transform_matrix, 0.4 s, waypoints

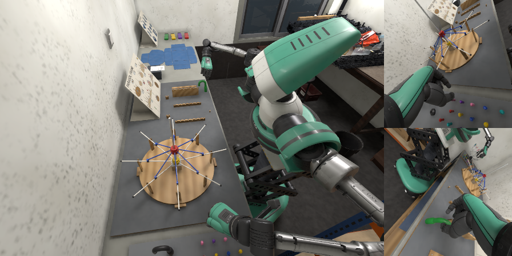R 244 -613 130, 17 0 -99, 1 100 0, 15, tips 15 26 124, 16 68 125, 7 43 74, -10 40 66, -21 39 60. L 384 345 174, 0 0 -100, -56 83 0, 4, tips 15 -33 125, 15 -61 126, 7 -44 74, -10 -40 66, -21 -39 60. Base. Camera 494 516 826, -8 -68 -73, -99 14 -2
right matrix: -0.985 0.007 0.170 0.244 0.007 1.000 -0.002 -0.613 -0.170 -0.001 -0.985 0.130; gripper: 0.015; thumb: 0.015 0.026 0.124; index: 0.016 0.068 0.125; middle: 0.007 0.043 0.074; ring: -0.010 0.040 0.066; little: -0.021 0.039 0.060
left matrix: -0.827 -0.562 0.001 0.384 -0.562 0.827 0.001 0.345 -0.002 0.000 -1.000 0.174; gripper: 0.004; thumb: 0.015 -0.033 0.125; index: 0.015 -0.061 0.126; middle: 0.007 -0.044 0.074; ring: -0.010 -0.040 0.066; little: -0.021 -0.039 0.060
base: 0.000 0.000 0.000

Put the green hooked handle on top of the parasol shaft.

right matrix: -0.989 0.007 0.151 0.250 0.007 1.000 -0.002 -0.613 -0.151 -0.001 -0.989 0.096; thumb: 0.015 0.027 0.124; index: 0.015 0.067 0.125; middle: 0.007 0.043 0.075; ring: -0.010 0.040 0.067; little: -0.021 0.039 0.059
left matrix: -0.827 -0.562 0.001 0.384 -0.562 0.827 0.001 0.345 -0.001 0.001 -1.000 0.173; middle: 0.007 -0.044 0.073; little: -0.021 -0.039 0.059
